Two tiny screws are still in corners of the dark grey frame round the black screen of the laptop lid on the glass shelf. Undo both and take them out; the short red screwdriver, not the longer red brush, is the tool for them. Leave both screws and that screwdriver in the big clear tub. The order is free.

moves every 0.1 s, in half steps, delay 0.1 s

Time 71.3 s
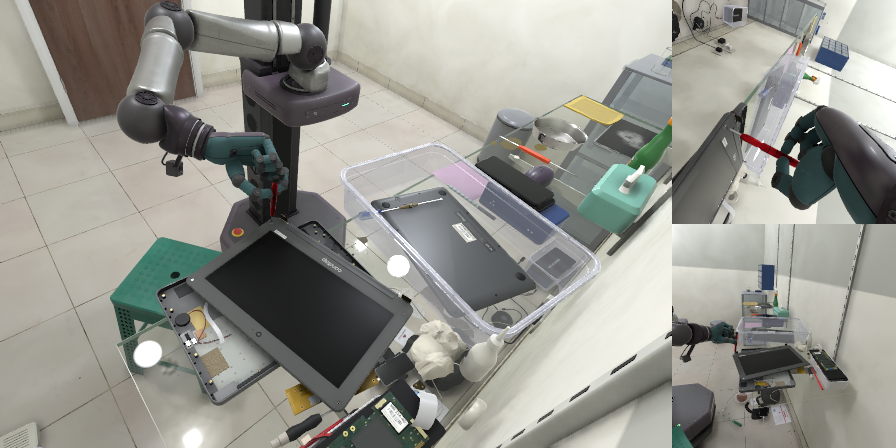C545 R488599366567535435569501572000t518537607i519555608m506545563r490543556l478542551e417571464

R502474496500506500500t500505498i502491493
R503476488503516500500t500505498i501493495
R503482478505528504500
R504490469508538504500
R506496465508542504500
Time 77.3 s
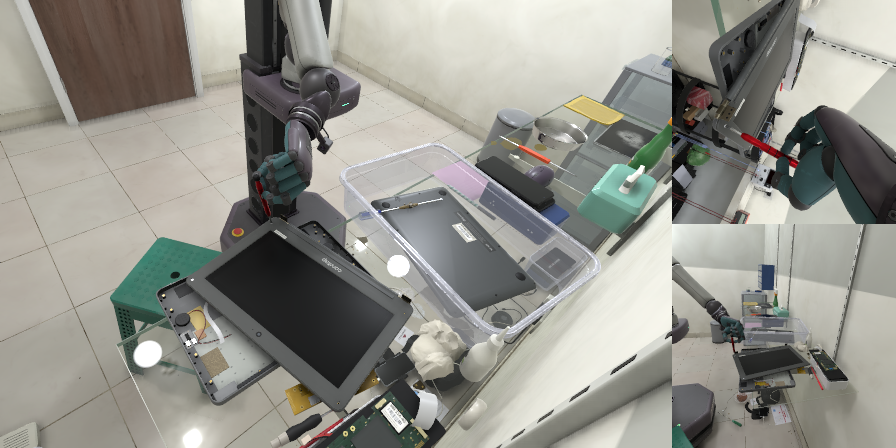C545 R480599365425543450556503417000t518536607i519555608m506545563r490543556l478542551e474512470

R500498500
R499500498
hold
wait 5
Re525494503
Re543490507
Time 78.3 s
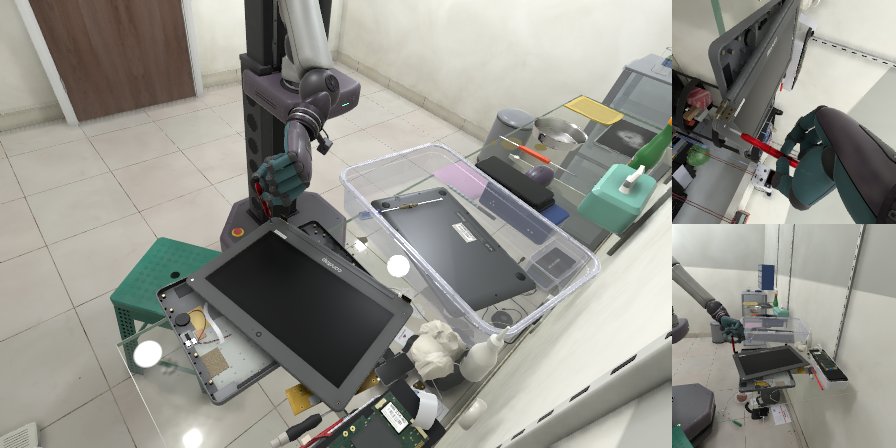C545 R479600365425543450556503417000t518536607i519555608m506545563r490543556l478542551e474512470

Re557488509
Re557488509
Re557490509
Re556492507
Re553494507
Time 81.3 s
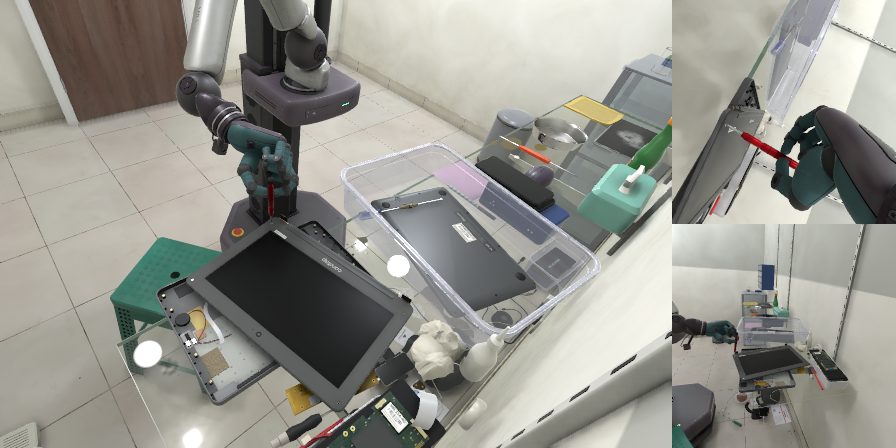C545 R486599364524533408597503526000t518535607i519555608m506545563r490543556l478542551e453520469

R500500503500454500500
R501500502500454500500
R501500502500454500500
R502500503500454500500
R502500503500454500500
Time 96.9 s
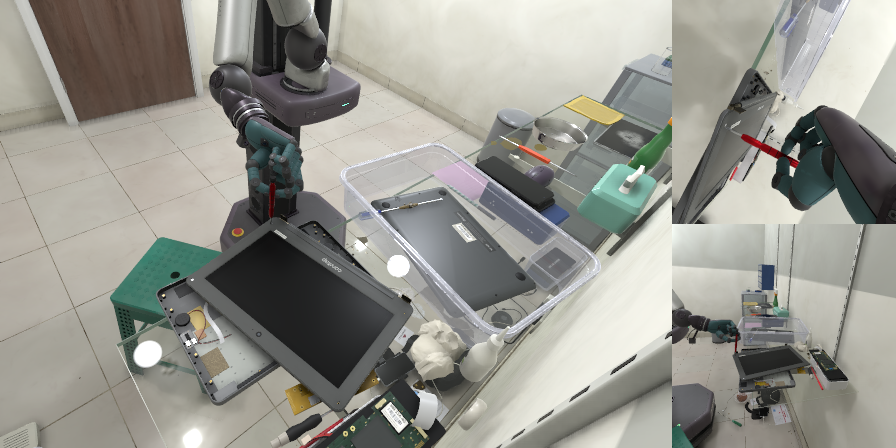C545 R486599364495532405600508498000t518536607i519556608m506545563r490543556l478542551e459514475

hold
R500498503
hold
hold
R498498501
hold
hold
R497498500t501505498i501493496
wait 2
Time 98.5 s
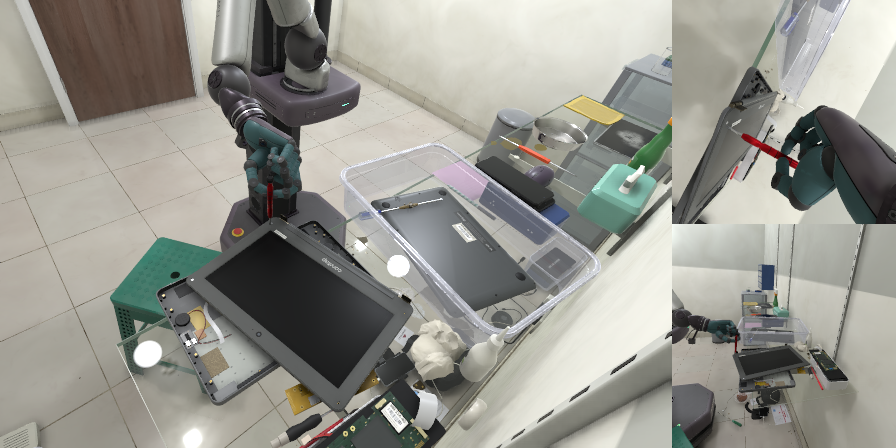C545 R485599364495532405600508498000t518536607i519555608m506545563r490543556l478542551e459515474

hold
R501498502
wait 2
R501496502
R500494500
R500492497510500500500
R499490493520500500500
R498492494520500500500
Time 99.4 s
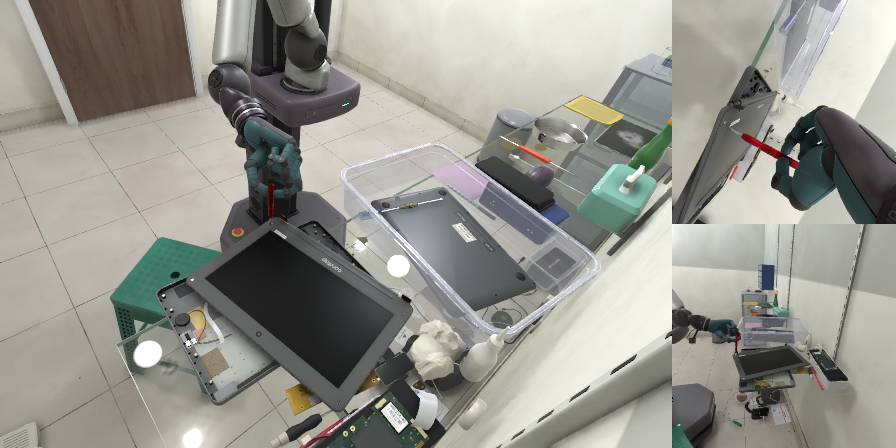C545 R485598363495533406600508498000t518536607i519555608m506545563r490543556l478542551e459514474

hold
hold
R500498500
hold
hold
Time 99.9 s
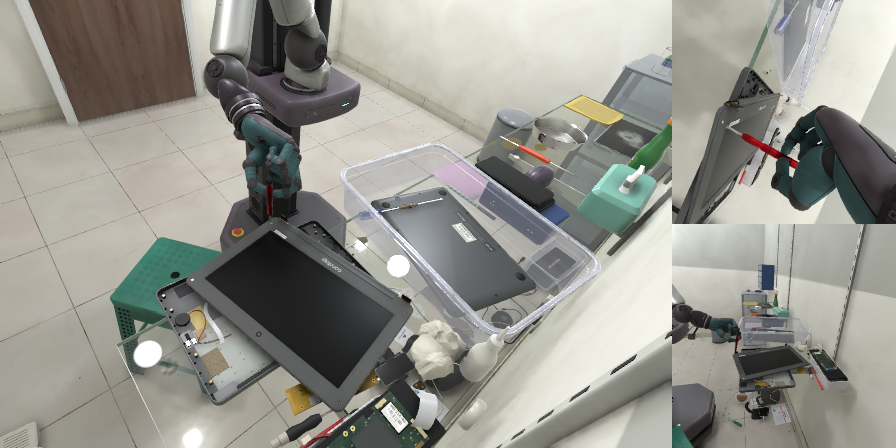C545 R485598362495541409600508498000t518536607i519555608m506545563r490543556l478542551e461513475

hold
R500494497
R501488494
R499482488502504496500
R498478484504510492500
R498482484508520484500
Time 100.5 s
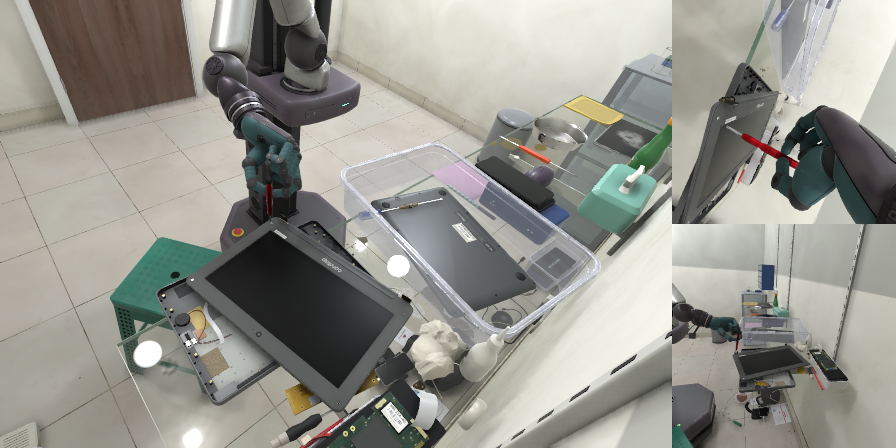C545 R485596361495542409600507498000t518536607i519555608m506545563r490543556l478542551e461513475

R498488484510526477500
R499496488512532473500
R499498488514536469500
R498500491514536469500
R498500491514538469500
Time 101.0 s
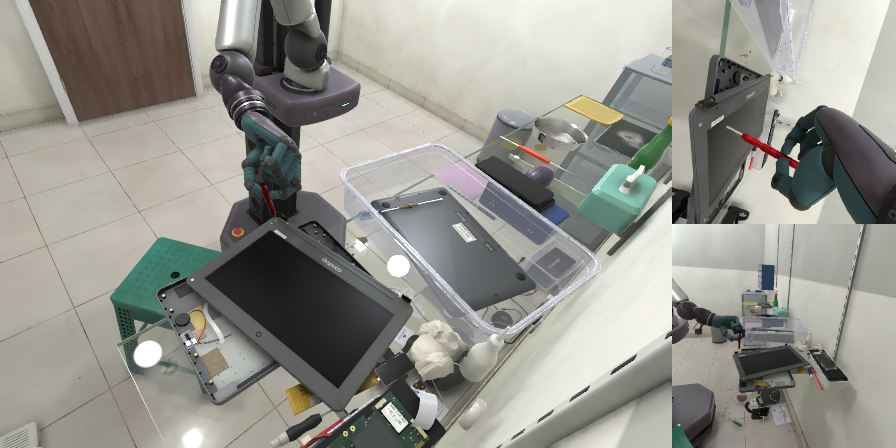C545 R484595358485551415597492478000t518536607i519555608m506545563r490543556l478542551e463513475

R498502491514538469500
R497502490514538469500
R495502491514536469500
R495502491514536469500
R494502489514536469500
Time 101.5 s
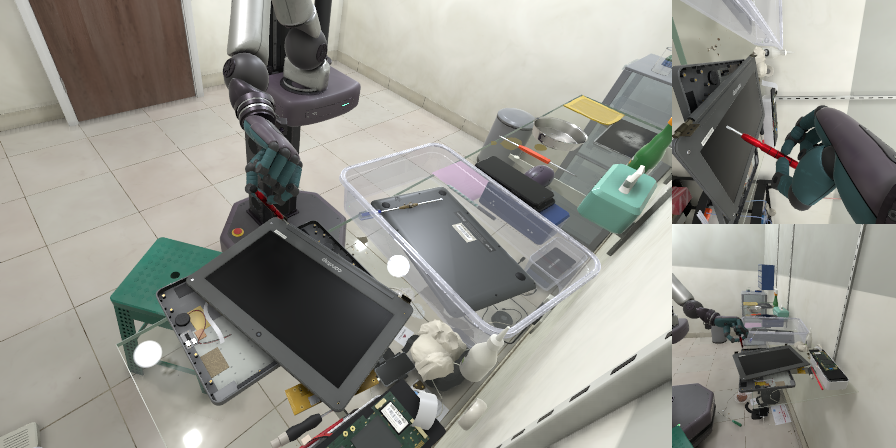C545 R483596356477563426585475453000t518536607i519555608m506545563r490543556l478542551e465513474

R496502488516538468500
R496502488516538468500
R497500490514538469500
R495500491514536469500
R494500489514536469500
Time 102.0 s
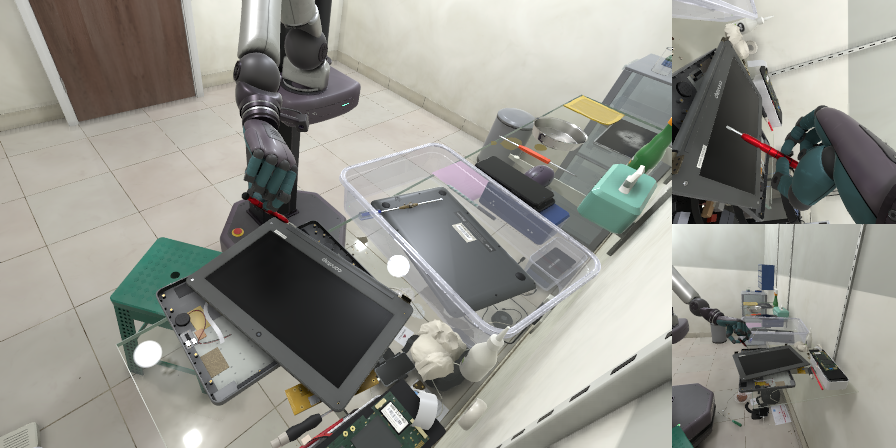C545 R482597354475576440562465430000t518536607i519555608m506545563r490543556l478542551e469512472

R493502491514538469500
R493502491514538469500
R494500489514538469500
R494500489514536469500
R493500488514536469500
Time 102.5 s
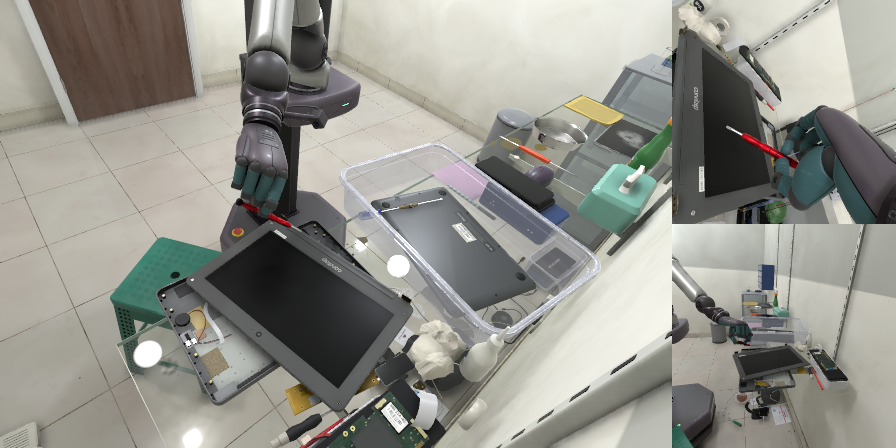C545 R481599352479587455534463413000t518536607i519555608m506545563r490543556l478542551e477512470

R491502489514536469500
R491502489514538469500
R493502491514538469500
R493502491514538469500
R491502492514538469500
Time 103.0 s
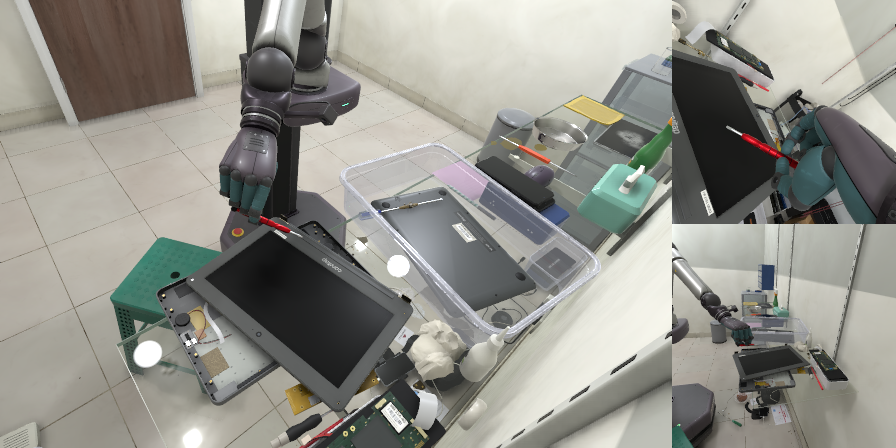C545 R480600350489594468502468405000t518536607i519555608m506545563r490543556l478542551e486512467

R490502490514536469500
R490502490514536469500
R490504490514536469500
R490504490515538471500
R493504491517538469500
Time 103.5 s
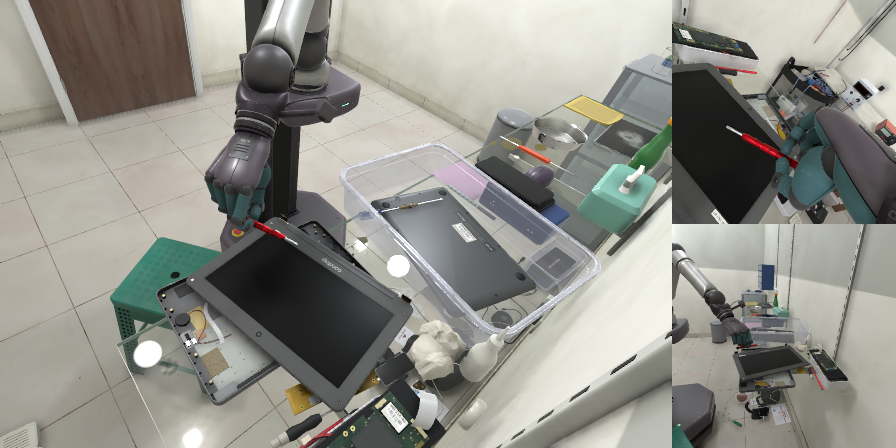C545 R479601348504598479472481406000t518536607i519555608m506545563r490543556l478542551e494515464

R491506492515536471500
R489508496514532472500
R483516501510528477500
R479524509508520484500
R474534515
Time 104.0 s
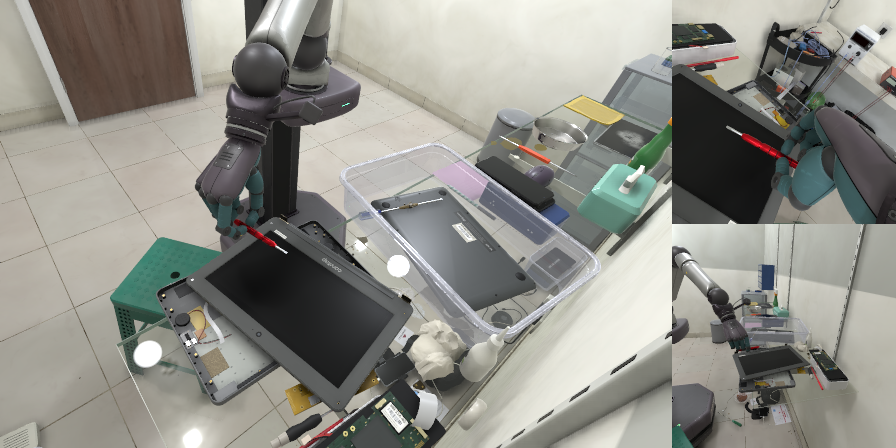C545 R478603347519597486449498414000t518536607i519555608m506545563r490543556l478542551e497518459

R470538520
R468542524
R470544526
R471542525499500498500
R478534520
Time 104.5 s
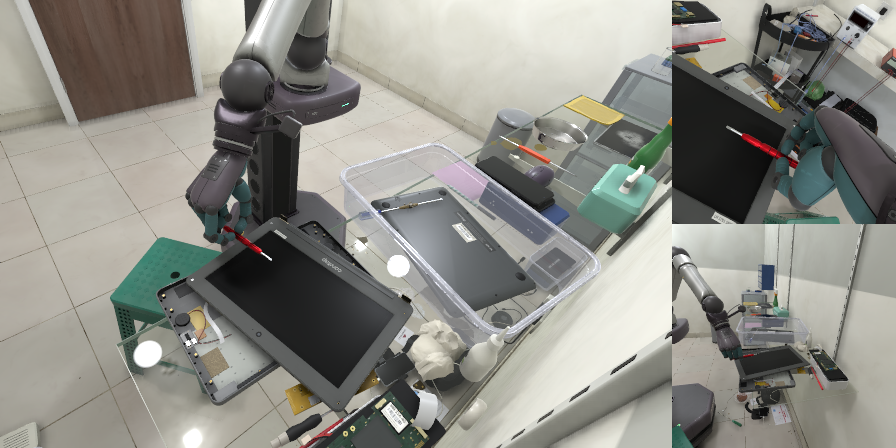C545 R472611350521597487446500416000t518536607i519555608m506545563r490543556l478542551e494519457

R482524516
R490512510
hold
hold
hold
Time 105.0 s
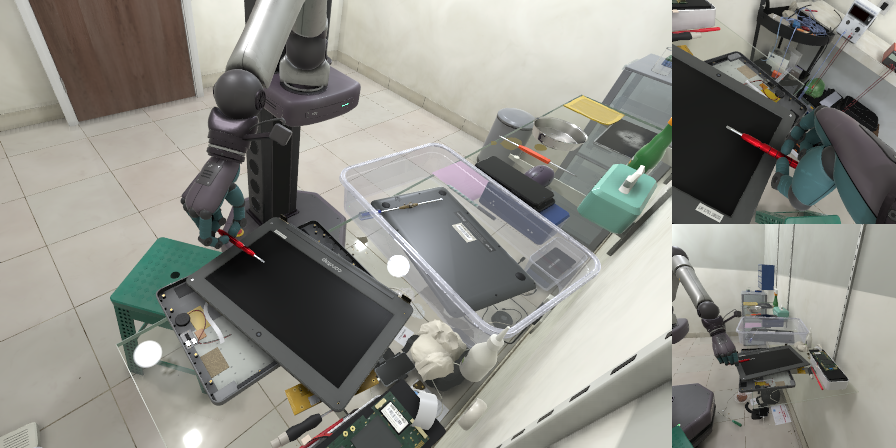C545 R469616353521597487446500416000t518536607i519555608m506545563r490543556l478542551e490519457

R498500501
R498502501
R500508503
R500512503
R501516504
R498516504
R498512504
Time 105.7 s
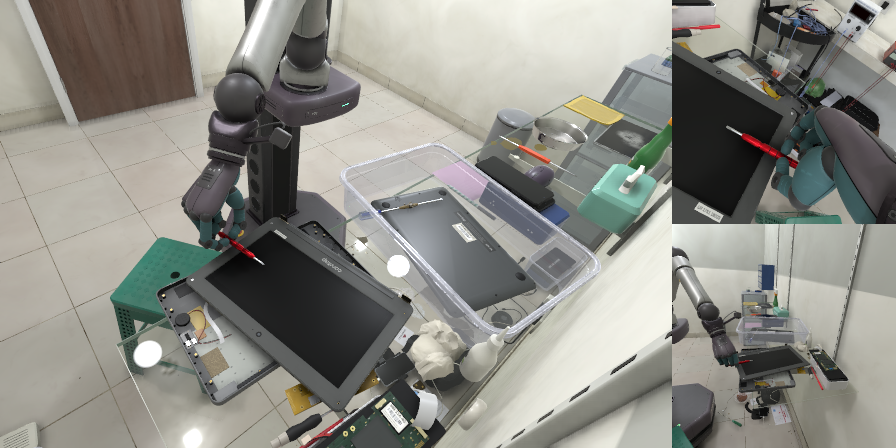C545 R469617353521597487446500416000t518536607i519555608m506545563r490543556l478542551e490520456

R498508504
R500504503
hold
hold
hold
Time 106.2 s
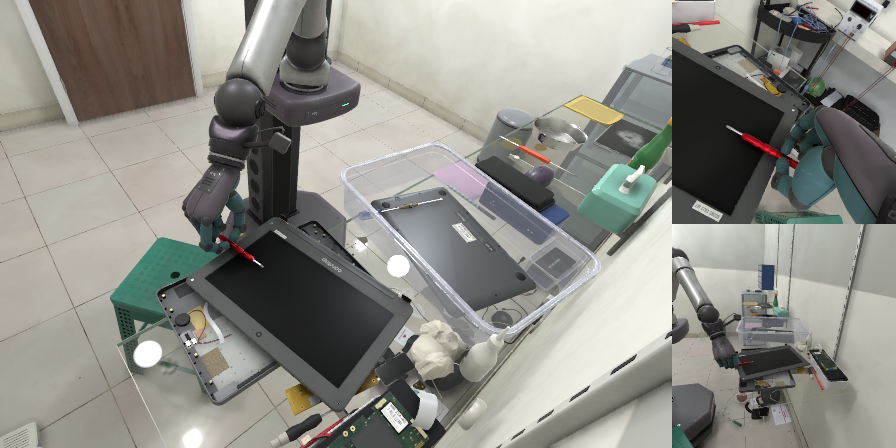C545 R469619353521597486446500416000t518536607i519555608m506545563r490543556l478542551e490521455

Ri501495497
Rt500502499i500498499
Rt500499500i500501500
Rt500496501i500503500
Rt500494501i499505500
Rt500492501i499510500m500499505r500498504l501498502
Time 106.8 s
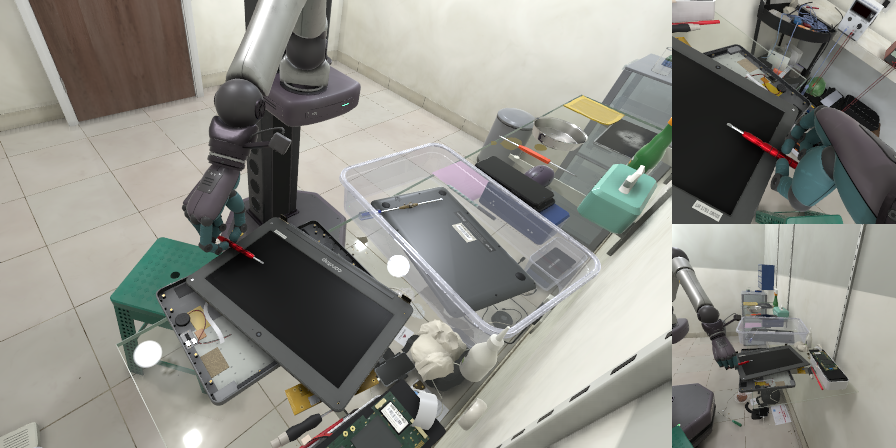C545 R469620353521597487446500416003t518533607i519557608m506545563r490543556l478542551e490521455

Rt500497499i499507499m500498507r500499504l500499503
Ri500504500m500498507r500498507l501498506
Rm500500506r500500504
Ri500499500m500500505l500500502
Rr500500502l500500502
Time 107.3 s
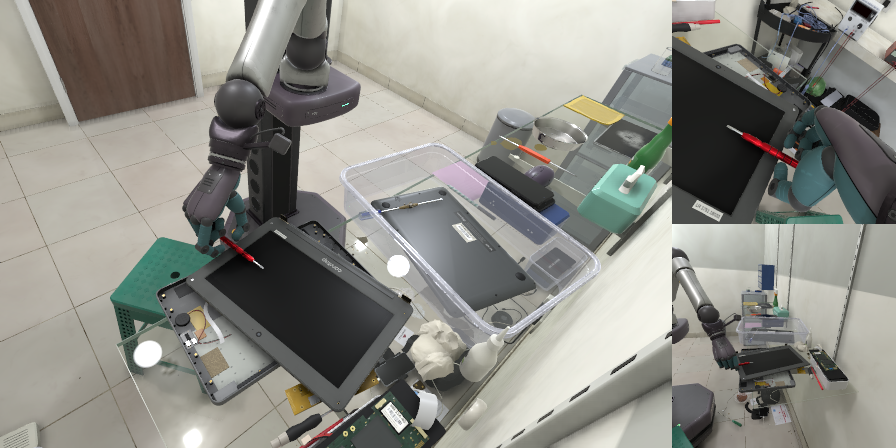C545 R469620353521597487446500416010t518529606i518565608m506543572r490541562l479539557e490521455

Rr500500502
Rr500500502
Rr500500502l501500501
Rl501500501
R498494504r500499501
R496490505
R493480508
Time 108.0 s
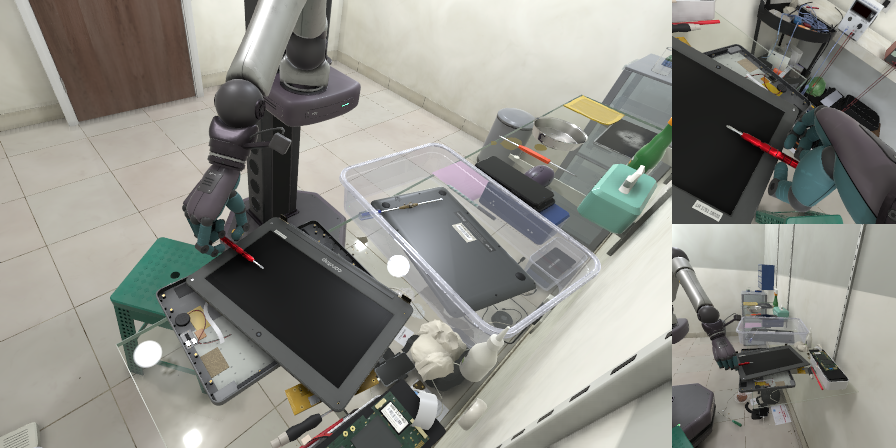C545 R469619353521597487446500416009t518529606i518564608m506543574r490541566l479539559e490521455

R490472510
R486466511
R486466511
R489472511
R493478508
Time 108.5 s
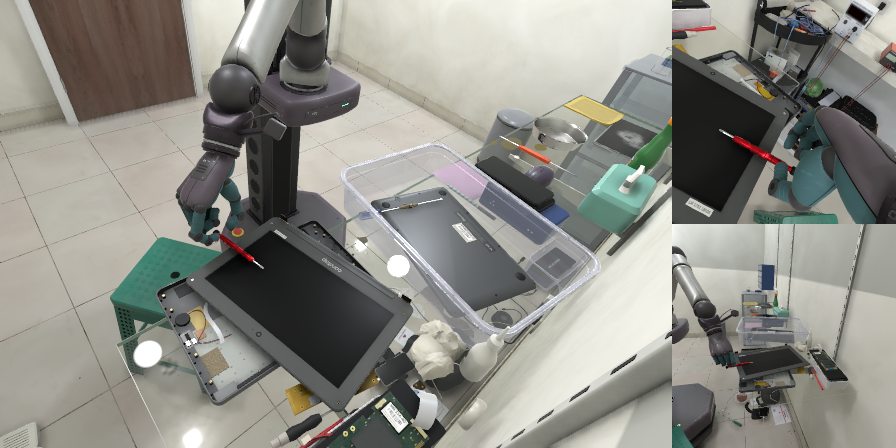C545 R466614355521597487446500416009t518529606i518564608m506543574r490540566l479539559e489518458

hold
hold
hold
hold
R496496505499502496500
R495494506497502490500
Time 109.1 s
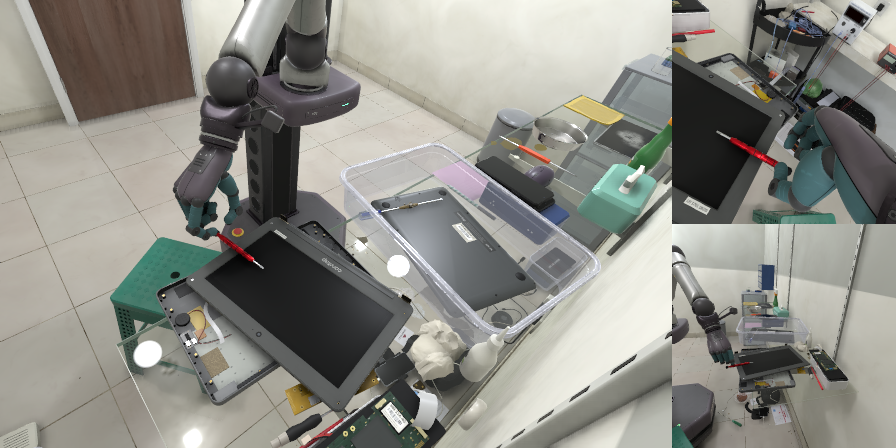C545 R466612355521597487446500416009t518529606i518564608m506543574r490540566l479539559e489517460

R487490510494506476500
R483486511491508466500
R480484513490510457500
R480482513490510455500
R479480516489510453500
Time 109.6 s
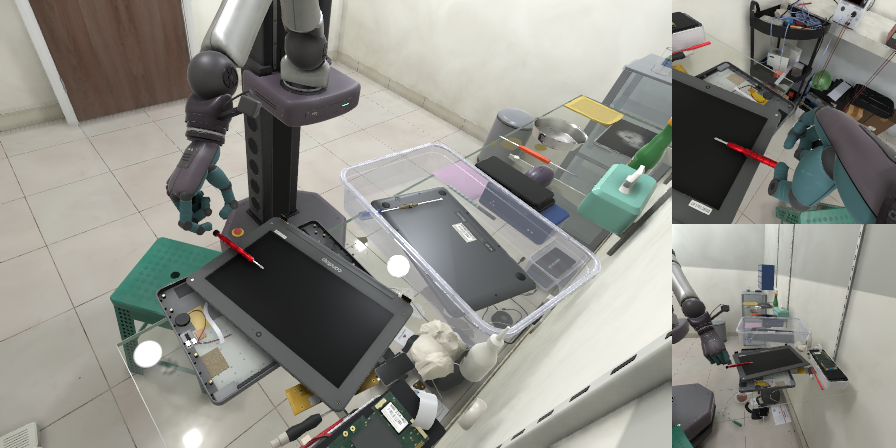C545 R464610356539590481443507418009t518529606i518564608m506543574r490540566l479539559e479516462

R479480516488510451500
R479482516488510451500
R481484515488510451500
R483488513488512451500
R484494512488514451500
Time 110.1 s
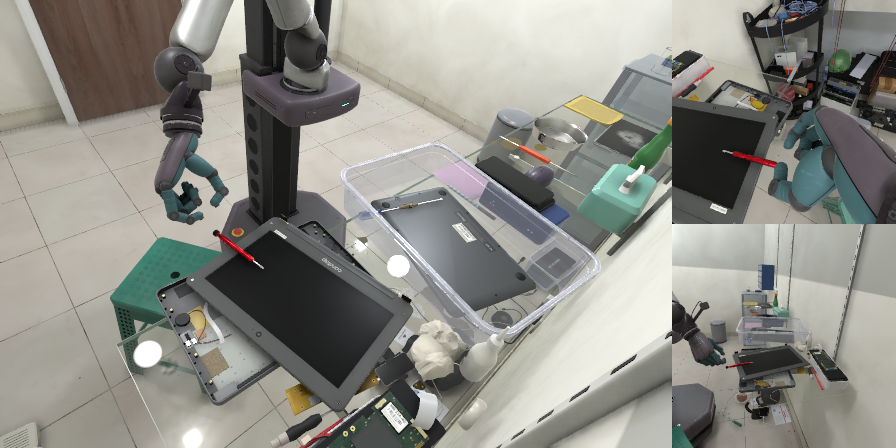C545 R461606359564571472442521421009t518529606i518564608m506543574r490540566l479539559e461517468

R487502510487516454500
R490512510486516455500
R493518508486518455500
R495520509484518454500
R496520508484518454500e391576536
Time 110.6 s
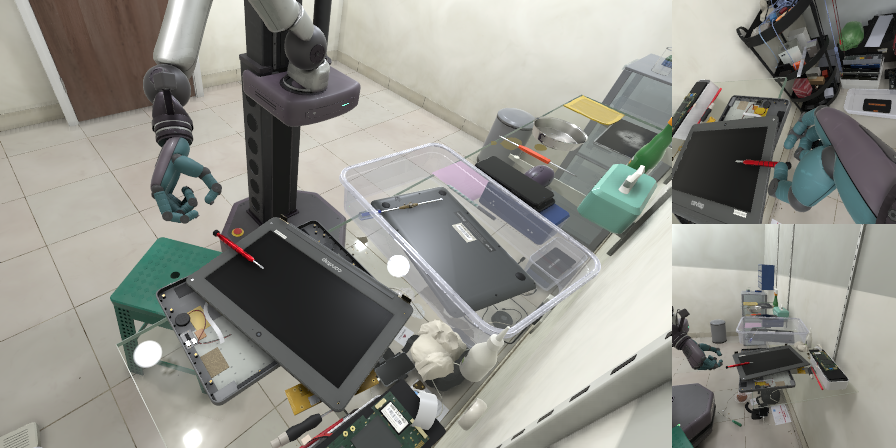C545 R459607360579545458442533425009t518529606i518564608m506543574r490540566l479539559e443524474

R496520508484518454500e403578532
R496520508486518455500e423572522
R497520510486518455500e443562511
R499522508487518457500e462550499
R499524506487518460500e476542488
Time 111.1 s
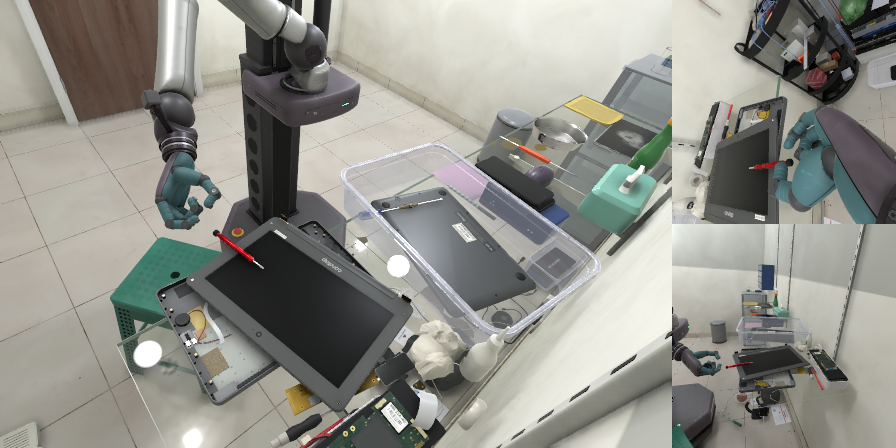C545 R459610360583514445445544429009t518529606i518564608m506543574r490540566l479539559e424538479

R501530504489516466500e486536478
R504534502490512475500e492530473
R507538502e503520468
R508538501e513510465
R507532499e519502465
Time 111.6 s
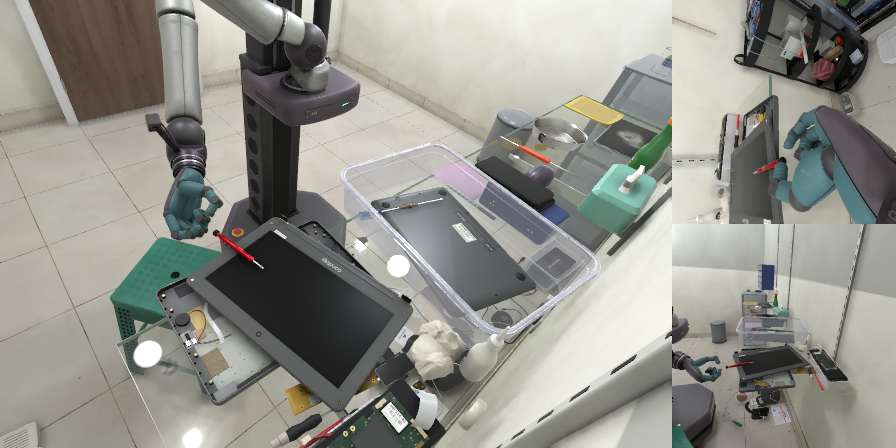C545 R459616361578495438448550430009t518529606i518564608m506543574r490540566l479539559e421545475

R507524499e518498471
Re512498480
hold
hold
hold
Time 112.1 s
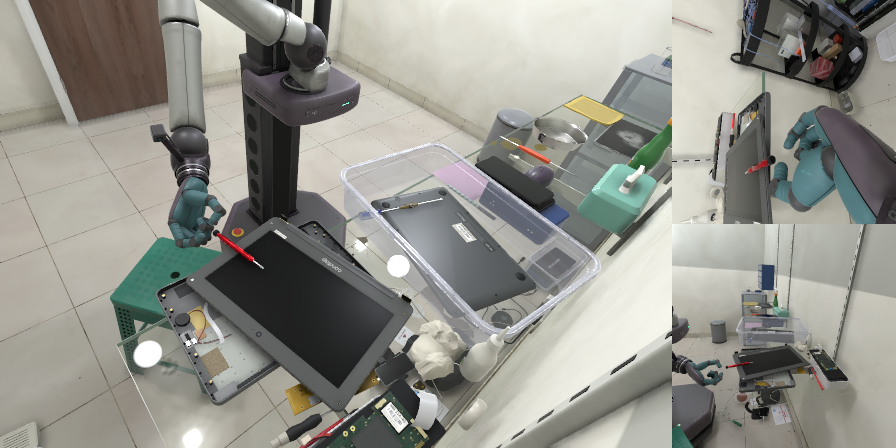C545 R460620360578494438448550430009t518529606i518564608m506543574r490540566l479539559e424545470

R508498497
R514498492
R522498486
R525498483
R527498482
R527498482
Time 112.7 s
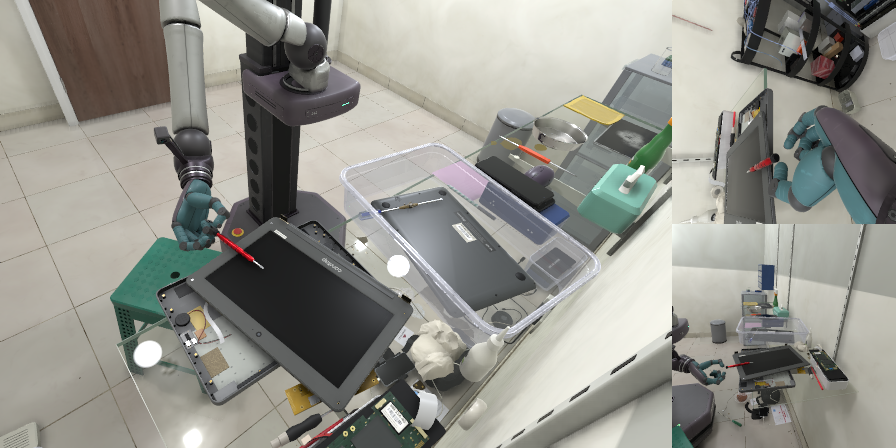C545 R462620358578494438448550430009t518529606i518564608m506543574r490540566l479539559e425546468

R528498484
R527496482
R527496482
R527496482
R520496487
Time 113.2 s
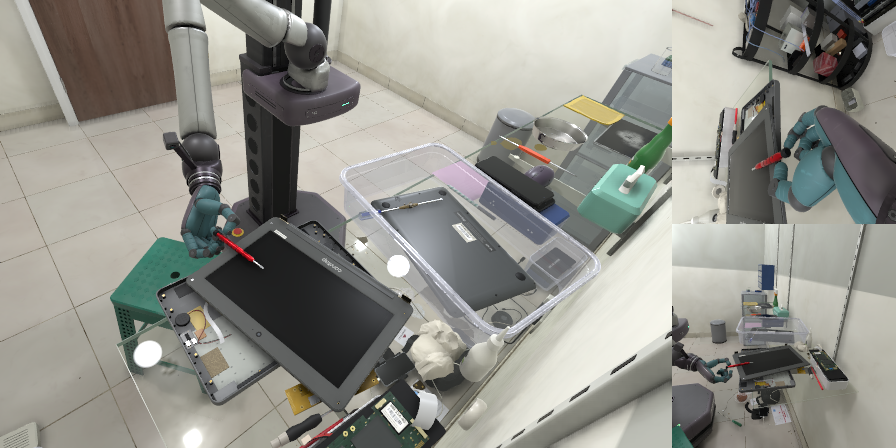C545 R468619355578494438448550430009t518529606i518564608m506543574r490540566l479539559e428546464

R513494490
R504492495
R500490497
hold
hold
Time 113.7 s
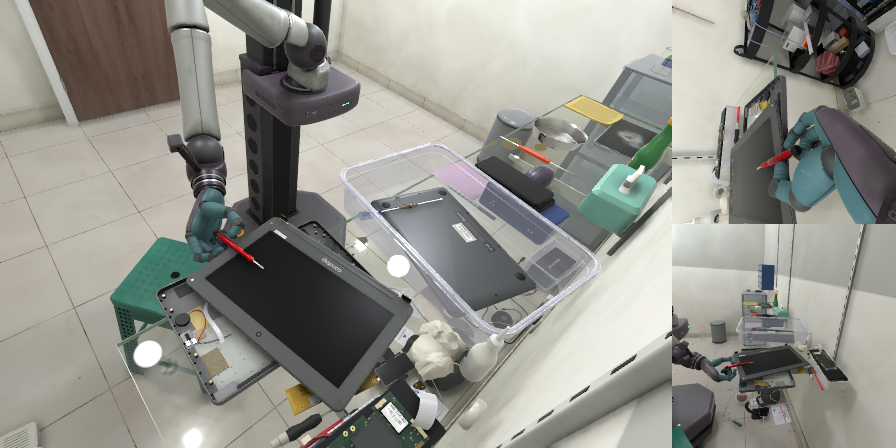C545 R470618352578494438448550430009t518529606i518564608m506543574r490540566l479539559e429546462

hold
hold
Rt500505500i501495500
hold
Ri501495500
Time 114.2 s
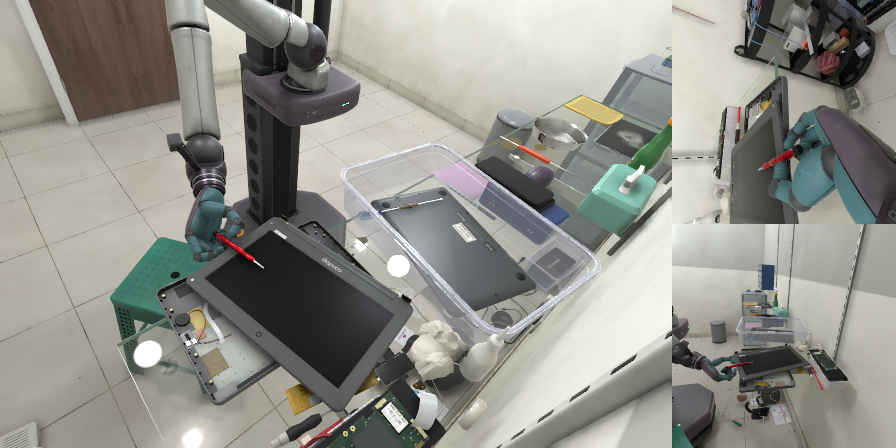C545 R470618352578494438448550430008t518530606i518563608m506543574r490540566l479539559e430545462

Ri500495500
Ri500495500
Rt499497500i500495500
Rt500499499i500499499
Rt500503498i500499498m500500497r500500498l500500498
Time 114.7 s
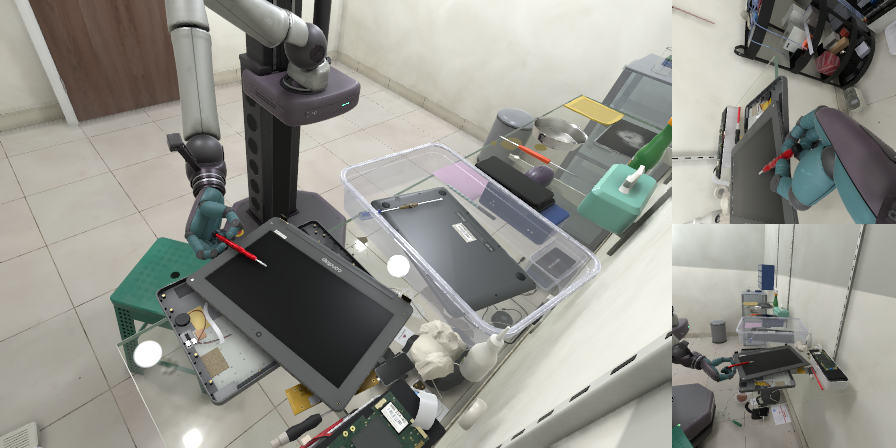C545 R470618352578494438448550430001t518533607i519556608m507543574r490540566l479539559e430545462

Rr500500497
Rt500504499i500498499m500500497l500500497
Rm500500497r500500497
Ri501497499m500500497r500500497l501501498
Rt501503499m500500497l501501498
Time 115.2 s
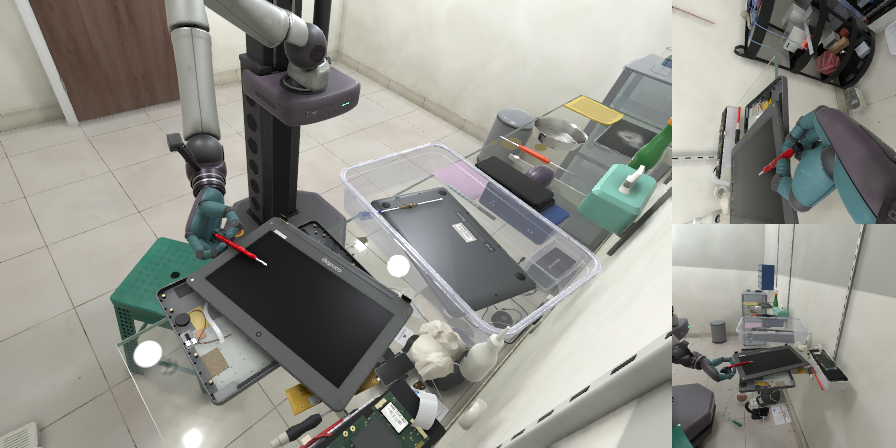C545 R470618352578494438448550430000t517535606i519556607m507543570r490540563l479539556e430545462

Ri501497499m500500497r500501497l500501498
Rl500501498
R501496502
R501492502i500496499m500501499r500501499
R501484502
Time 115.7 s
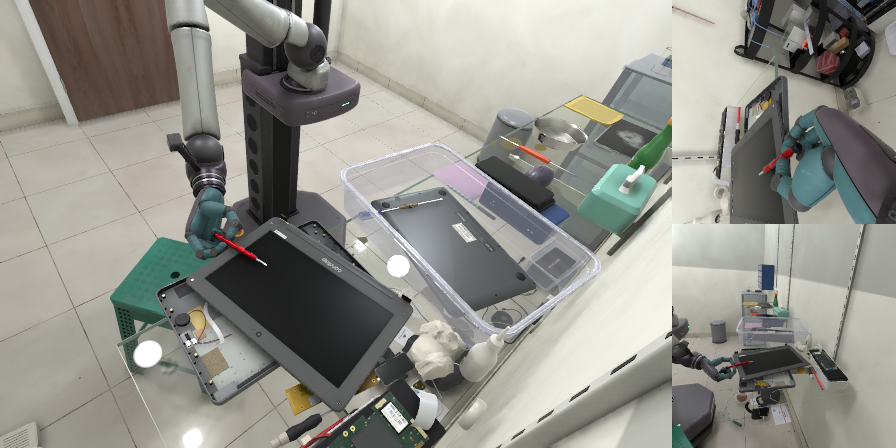C545 R470618352578494438448550430000t518535606i519556608m507543566r490541559l478541553e430545462

R501476502
R503470500
R506466498e504484512
R514464492
R522464486
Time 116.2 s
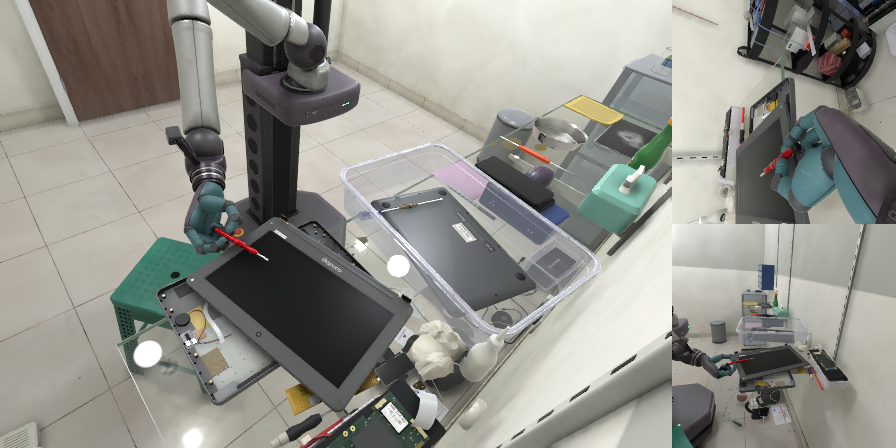C545 R470614352578494438448550430000t518534606i519555608m507544566r490542559l479541553e431542464

R528464481
R533462477
R533464477
R531466478
R525472483
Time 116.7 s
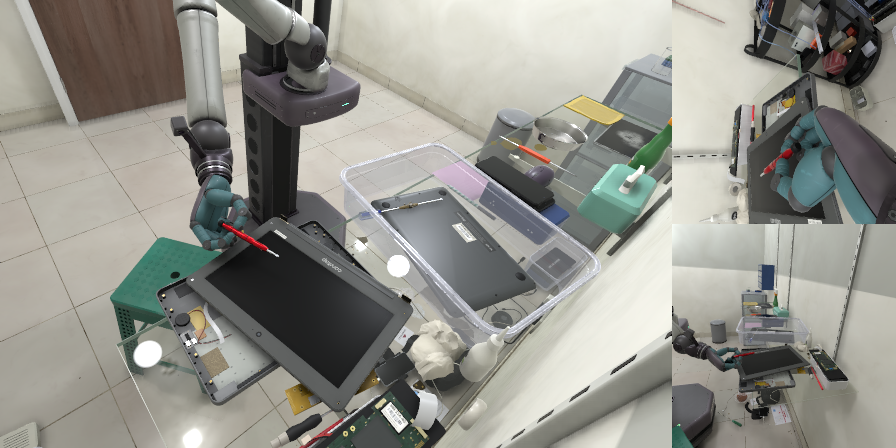C545 R476607348578494438448550430000t518534606i519555608m507544566r490542559l479541553e434539463

R519480488
R511488494
hold
hold
hold
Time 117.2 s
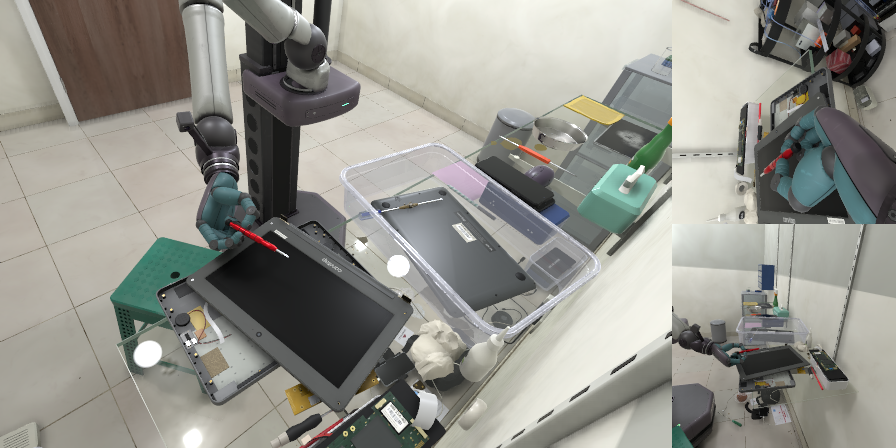C545 R479603345578494438448550431000t518534606i519555608m507544566r490542558l479541553e437537462

hold
R501494504
R501484504e496488501
R500468503e496472501
R501448502e496454501
R501434502e500442503
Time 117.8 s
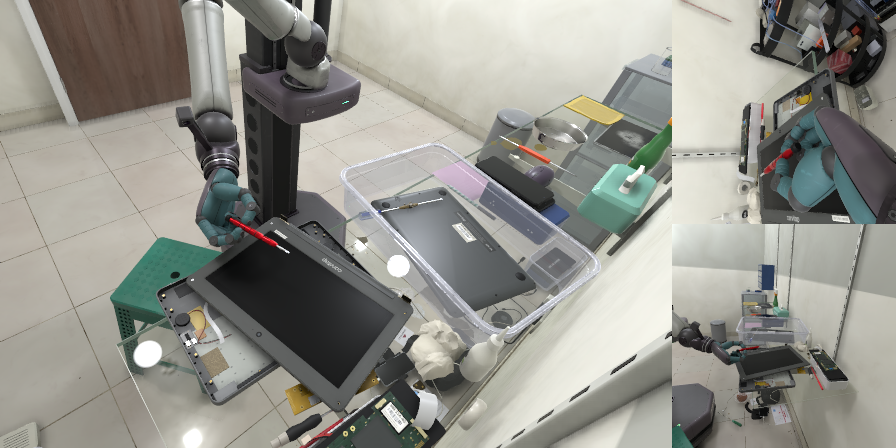C545 R479600345578494438448550430000t518534606i519555608m507544566r490542558l479541553e437535462

R501428502e502436506
R500436503e502440503
R500440503e501444502
R500446503e500446500
R500444503e500446500
